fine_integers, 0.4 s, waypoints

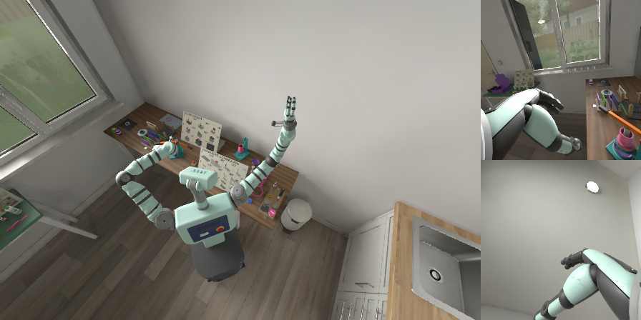R 211 -495 902, 52 -13 85, -75 42 52, 81, tips 13 -10 103, 18 89 104, 3 90 105. L 600 179 382, 57 -6 -82, -26 -96 -11, 56, tips 13 -5 104, 17 -74 105, 4 -74 105. Base. Camera -331 -59 1370, 54 -21 -82, -34 -94 2
21103,-49460,90169,4174,4136,10684,8060,1271,-1042,10328,1776,8902,10426,342,8965,10527,60027,17868,38238,-29362,4490,-9420,5624,1290,-496,10420,1726,-7377,10521,353,-7383,10539,0,0,0

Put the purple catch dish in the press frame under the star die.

22346,-47052,89161,3736,6567,9687,8060,1258,-1031,10331,1784,8896,10429,337,8961,10529,60099,17955,38195,-29402,4430,-9375,5671,1279,-466,10418,1722,-7397,10520,353,-7403,10541,-31,76,6
